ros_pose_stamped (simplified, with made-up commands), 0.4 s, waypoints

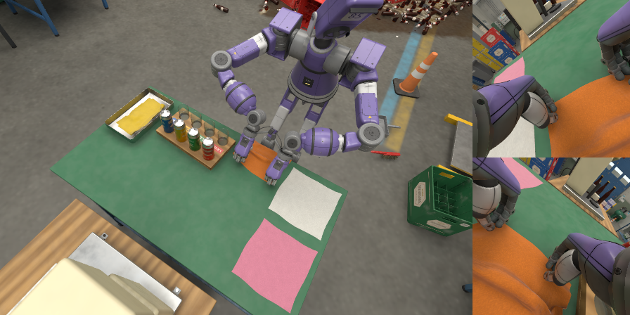R 525 -74 15, -8 0 -100, 100 -1 -8, 7, tips 15 35 124, 20 56 124, 4 57 124, -12 59 122. L 547 78 14, -7 0 -100, -100 1 7, 2, tips 15 -37 123, 21 -54 123, 4 -55 124, -13 -56 122. Base. Camera 1117 171 1035, -48 -23 -85, -53 85 6
right_pose: {position: {x: 0.5254, y: -0.0743, z: 0.0145}, orientation: {x: -0.712, y: -0.702, z: 0.027, w: 0.027}}
right_gripper: {position: 0.0067}
right_thumb: {thumb_x: 0.0153, thumb_y: 0.0349, thumb_z: 0.1242}
right_index: {index_x: 0.0205, index_y: 0.0557, index_z: 0.1243}
right_middle: {middle_x: 0.0040, middle_y: 0.0573, middle_z: 0.1244}
right_ring: {ring_x: -0.0124, ring_y: 0.0593, ring_z: 0.1218}
left_pose: {position: {x: 0.5469, y: 0.0778, z: 0.0135}, orientation: {x: 0.703, y: -0.710, z: -0.024, w: 0.024}}
left_gripper: {position: 0.0022}
left_thumb: {thumb_x: 0.0154, thumb_y: -0.0373, thumb_z: 0.1233}
left_index: {index_x: 0.0207, index_y: -0.0537, index_z: 0.1233}
left_middle: {middle_x: 0.0041, middle_y: -0.0554, middle_z: 0.1237}
left_ring: {ring_x: -0.0127, ring_y: -0.0557, ring_z: 0.1220}
base: {forward: 0.0000, left: 0.0000, turn_left: 0.000}

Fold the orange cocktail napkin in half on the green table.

right_pose: {position: {x: 0.5711, y: -0.0727, z: 0.0125}, orientation: {x: -0.712, y: -0.702, z: 0.027, w: 0.026}}
right_gripper: {position: 0.0119}
right_thumb: {thumb_x: 0.0154, thumb_y: 0.0347, thumb_z: 0.1243}
right_index: {index_x: 0.0215, index_y: 0.0641, index_z: 0.1262}
right_middle: {middle_x: 0.0040, middle_y: 0.0592, middle_z: 0.1254}
right_ring: {ring_x: -0.0124, ring_y: 0.0593, ring_z: 0.1217}
left_pose: {position: {x: 0.5844, y: 0.0809, z: 0.0111}, orientation: {x: 0.703, y: -0.710, z: -0.024, w: 0.023}}
left_gripper: {position: 0.0111}
left_thumb: {thumb_x: 0.0154, thumb_y: -0.0346, thumb_z: 0.1243}
left_index: {index_x: 0.0211, index_y: -0.0615, index_z: 0.1266}
left_middle: {middle_x: 0.0041, middle_y: -0.0602, middle_z: 0.1258}
left_ring: {ring_x: -0.0128, ring_y: -0.0587, ring_z: 0.1221}
